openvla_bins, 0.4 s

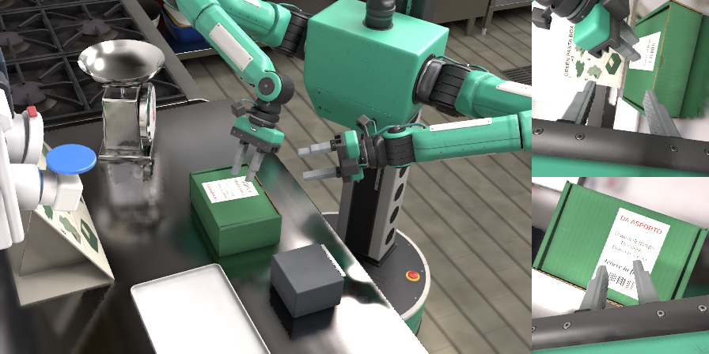R -53 -9 1667, -35 92 19, -79 -40 46, 31. L 89 -28 1612, -98 18 11, 21 71 67, 60. Base. Camera 1115, 5 -80 -60

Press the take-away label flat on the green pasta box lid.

106 65 143 128 128 127 138 128 128 129 128 128 128 138 128 128 128
